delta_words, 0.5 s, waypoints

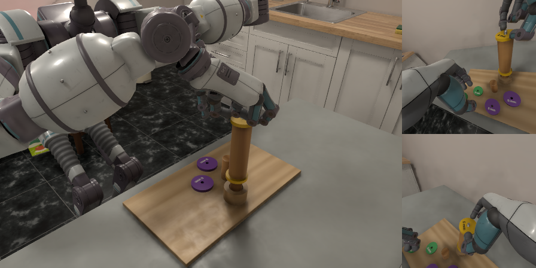R 94 350 590, 17 93 34, 92 -3 -40, 27, tips 24 26 134, 25 91 136, 8 56 79. L 53 433 771, -1 98 -18, -99 1 14, 42, tips 21 -26 153, 33 -89 154, 9 -89 154. Camera 1411, 1 55 84, 100 -2 0

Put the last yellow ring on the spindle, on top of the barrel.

R down 4 away 1 tipaway 0 close 15t500503499i501497499m500500500 L right 0 close 1t500500500i500500500m500501500
